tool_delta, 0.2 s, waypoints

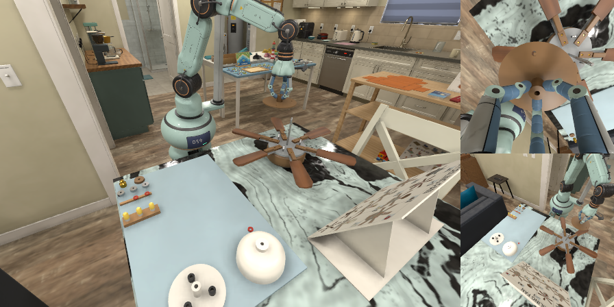R 223 314 910, 0 100 0, -49 0 -87, 22, tips 0 -19 146, 17 9 145, -16 9 145. Base. Camera 574, 0 57 82, 100 0 0

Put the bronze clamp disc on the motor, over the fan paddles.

R500499506500500500485t501515493i482489489m515489491 B500500500
